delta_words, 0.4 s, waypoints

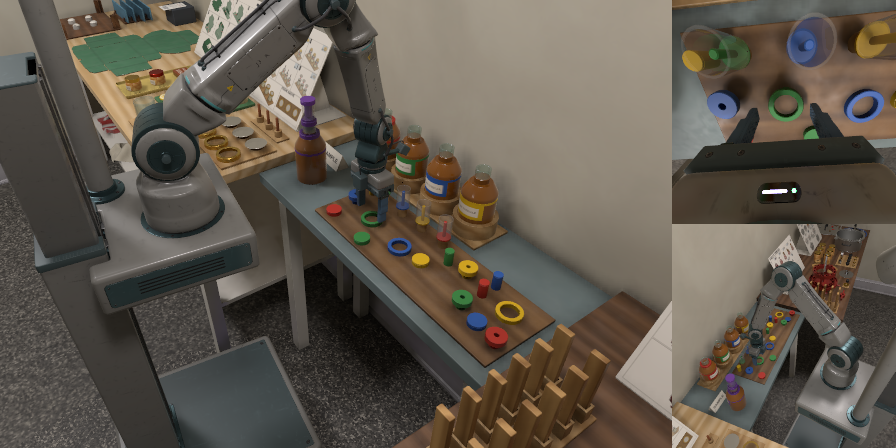R 73 771 1052, 1 100 1, 56 0 -83, 74. Base. Camera 816, -1 61 79, 100 2 0

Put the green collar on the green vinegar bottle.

R right 3 down 23 near 1 tipaway 0 B500500500
